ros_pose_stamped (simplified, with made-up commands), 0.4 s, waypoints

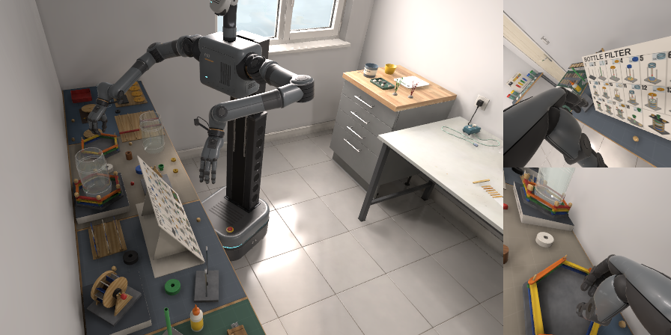R 533 -474 98, 2 3 -100, 98 18 2, 21, tips 16 28 124, 25 65 125, 6 65 125, -13 40 66. L 543 340 271, 0 1 -100, -87 -50 0, 96, tips 17 13 122, 29 -106 123, 6 -107 125, -18 -107 121. Base. Camera 1332 1136 1143, -64 -47 -61, -63 78 6
right_pose: {position: {x: 0.5330, y: -0.4735, z: 0.0976}, orientation: {x: -0.642, y: -0.767, z: -0.017, w: 0.002}}
right_gripper: {position: 0.0206}
right_thumb: {thumb_x: 0.0163, thumb_y: 0.0280, thumb_z: 0.1237}
right_index: {index_x: 0.0252, index_y: 0.0652, index_z: 0.1248}
right_middle: {middle_x: 0.0056, middle_y: 0.0651, middle_z: 0.1249}
right_ring: {ring_x: -0.0131, ring_y: 0.0404, ring_z: 0.0664}
left_pose: {position: {x: 0.5435, y: 0.3404, z: 0.2715}, orientation: {x: -0.865, y: 0.502, z: 0.004, w: 0.002}}
left_gripper: {position: 0.0960}
left_thumb: {thumb_x: 0.0169, thumb_y: 0.0126, thumb_z: 0.1220}
left_index: {index_x: 0.0291, index_y: -0.1060, index_z: 0.1235}
left_middle: {middle_x: 0.0056, middle_y: -0.1069, middle_z: 0.1246}
left_ring: {ring_x: -0.0180, ring_y: -0.1070, ring_z: 0.1210}
base: {forward: 0.0000, left: 0.0000, turn_left: 0.000}

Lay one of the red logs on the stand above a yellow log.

right_pose: {position: {x: 0.4551, y: -0.4742, z: 0.0975}, orientation: {x: -0.461, y: -0.887, z: -0.008, w: 0.000}}
right_thumb: {thumb_x: 0.0164, thumb_y: 0.0279, thumb_z: 0.1229}
right_index: {index_x: 0.0253, index_y: 0.0653, index_z: 0.1250}
right_middle: {middle_x: 0.0056, middle_y: 0.0658, middle_z: 0.1243}
right_ring: {ring_x: -0.0133, ring_y: 0.0401, ring_z: 0.0663}
left_pose: {position: {x: 0.5435, y: 0.3406, z: 0.2715}, orientation: {x: -0.865, y: 0.502, z: 0.004, w: 0.002}}
